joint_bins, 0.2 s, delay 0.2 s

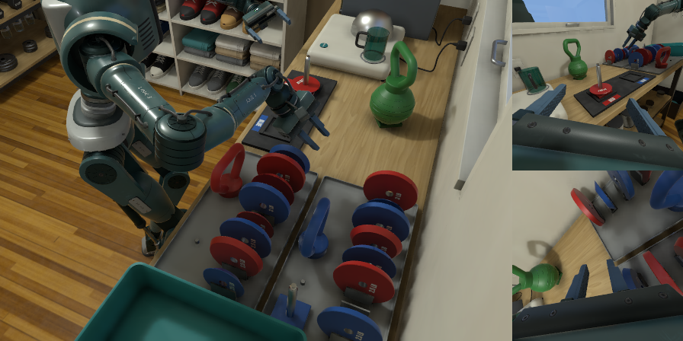R joints 89 67 -100 118 44 -69 -57, 517 -326 997, 62 -18 -76, -71 -55 -45, 33. L joints 43 58 -58 70 -15 62 -127, 533 269 973, 34 -94 -9, -89 -29 -35, 110. Torso joints 438. Base. Camera 214 -1071 1712, 13 68 -72, 98 -19 0

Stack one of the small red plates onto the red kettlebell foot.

136 139 125 107 149 136 75 78 128 128 128 128 128 128 128 255 128 128 128 128
